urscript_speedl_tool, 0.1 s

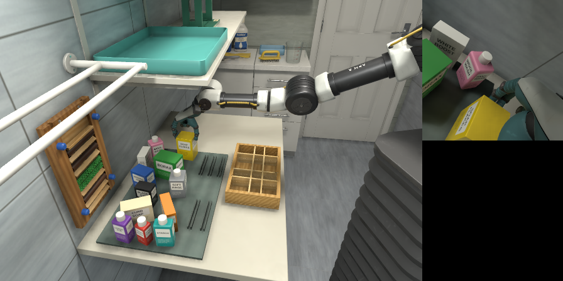R -112 590 966, 0 100 0, -95 0 30, 64, tips 15 6 124, 24 86 125, 6 86 125, -10 40 66, -22 39 59. Base. Camera 696, -1 54 84, 100 2 0

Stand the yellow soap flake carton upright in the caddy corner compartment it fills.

speedl(in_tool([0.000, 0.000, 0.000, 0.00, 0.00, 0.00]), a=5)
rq_move(129)
set_thumb([0.005, 0.046, -0.005])
set_index([0.000, -0.021, 0.000])
set_middle([0.000, -0.020, -0.001])
set_ring([0.000, 0.000, 0.000])
set_little([0.000, 0.000, -0.010])
set_base([0.000, 0.000, 0.00])
